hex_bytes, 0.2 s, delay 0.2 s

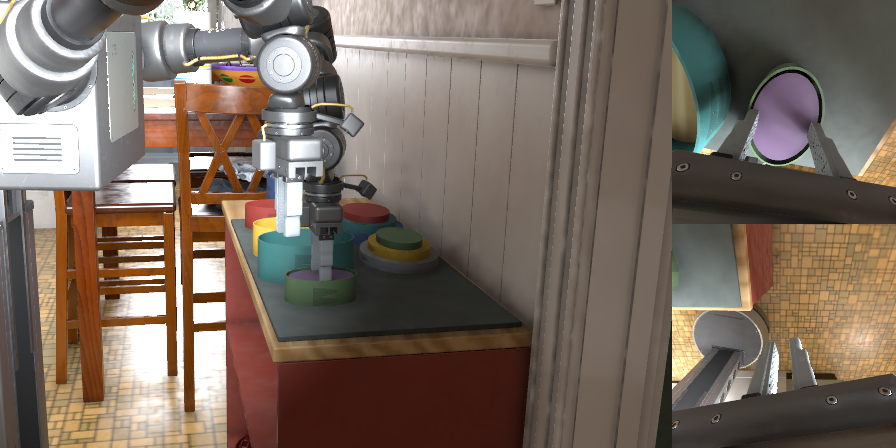R -57 245 1005, 0 100 0, 44 0 -90, 15. L -16 388 1285, 0 100 0, 22 0 -98, 58. Base. Camera 451, 1 23 97, 100 -2 0

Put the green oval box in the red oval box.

800800800800800800DC18037EF74E800800800701800800800
